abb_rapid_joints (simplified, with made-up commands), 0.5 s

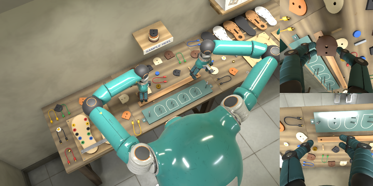R joints 77 92 -49 128 99 -90 -34, 380 -298 151, 0 0 -100, -2 100 0, 68, tips 0 -43 145, 12 42 147, -12 42 147. L joints 104 42 -78 101 -89 85 55, 449 26 87, -1 0 -100, 89 -45 -1, 52, tips 0 35 145, 12 -34 146, -12 -33 147. Torso joints 436. Base. Camera -219 316 1475, 44 -17 -88, -47 -88 -6
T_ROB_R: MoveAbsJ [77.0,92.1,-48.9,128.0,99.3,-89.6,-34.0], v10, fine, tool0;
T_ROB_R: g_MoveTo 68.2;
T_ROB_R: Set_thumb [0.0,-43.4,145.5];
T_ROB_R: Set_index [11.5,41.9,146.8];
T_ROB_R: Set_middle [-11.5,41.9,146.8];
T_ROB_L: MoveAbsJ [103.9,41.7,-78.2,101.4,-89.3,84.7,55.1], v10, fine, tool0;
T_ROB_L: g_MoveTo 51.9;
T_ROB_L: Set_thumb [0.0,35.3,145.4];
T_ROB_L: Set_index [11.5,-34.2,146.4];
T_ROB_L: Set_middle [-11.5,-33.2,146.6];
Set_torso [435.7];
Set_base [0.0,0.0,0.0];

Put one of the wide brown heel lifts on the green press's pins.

T_ROB_R: g_MoveTo 67.6;
T_ROB_R: Set_thumb [0.0,-43.1,145.5];
T_ROB_R: Set_index [11.5,41.6,146.8];
T_ROB_R: Set_middle [-11.5,41.6,146.8];
T_ROB_L: MoveAbsJ [107.9,28.0,-77.5,103.9,-89.1,86.5,32.7], v300, fine, tool0;
T_ROB_L: g_MoveTo 37.0;
T_ROB_L: Set_thumb [0.0,25.9,143.6];
T_ROB_L: Set_index [11.5,-25.9,145.2];
T_ROB_L: Set_middle [-11.5,-26.0,145.7];
